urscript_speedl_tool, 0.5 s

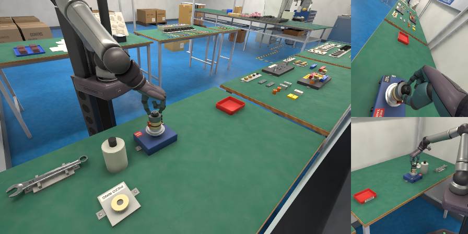R -64 387 580, -1 100 0, 95 1 31, 16, tips 15 25 124, 15 69 126, 6 43 73, -10 41 64, -22 40 58. Base. Camera 542, 2 58 82, 100 -4 0

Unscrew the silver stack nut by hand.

speedl(in_tool([0.001, -0.001, 0.001, 0.00, 0.00, 1.58]), a=5)
rq_move(214)
set_thumb([0.000, 0.000, 0.000])
set_index([0.000, 0.000, 0.000])
set_middle([0.000, 0.000, 0.000])
set_ring([0.000, -0.002, 0.003])
set_little([0.002, 0.000, 0.002])
set_base([0.000, 0.000, 0.000])
